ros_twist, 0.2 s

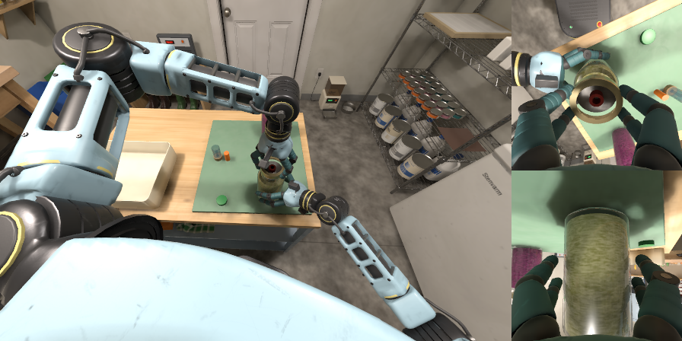R 404 72 887, 30 84 -45, -94 33 0, 106, tips 19 -61 131, 19 61 131, -19 61 131, -19 -61 131. L 406 79 1005, 0 0 -100, 8 100 0, 59, tips 19 37 130, 19 -39 131, -19 -38 131, -19 38 131. Base. Head 21 57. Camera 118 25 1431, 50 19 -84, 35 -94 0

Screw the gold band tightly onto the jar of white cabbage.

right_twist: {linear: {x: 0.000, y: 0.000, z: 0.000}, angular: {x: 0.00, y: 0.00, z: 0.00}}
right_gripper: {position: 0.072}
right_thumb: {thumb_x: 0.000, thumb_y: 0.084, thumb_z: 0.010}
right_index: {index_x: 0.000, index_y: -0.133, index_z: 0.016}
right_middle: {middle_x: 0.000, middle_y: -0.133, middle_z: 0.016}
right_ring: {ring_x: 0.000, ring_y: 0.133, ring_z: 0.016}
left_twist: {linear: {x: -0.001, y: 0.003, z: -0.020}, angular: {x: 0.00, y: 0.00, z: 0.00}}
left_gripper: {position: 0.044}
left_thumb: {thumb_x: 0.000, thumb_y: 0.000, thumb_z: 0.000}
left_index: {index_x: 0.000, index_y: 0.000, index_z: 0.000}
left_middle: {middle_x: 0.000, middle_y: 0.000, middle_z: 0.000}
left_ring: {ring_x: 0.000, ring_y: 0.000, ring_z: 0.000}
cmd_vel: {linear: {x: 0.000, y: 0.000}, angular: {z: 0.00}}
head: {pan: 0.00, tilt: 0.00}
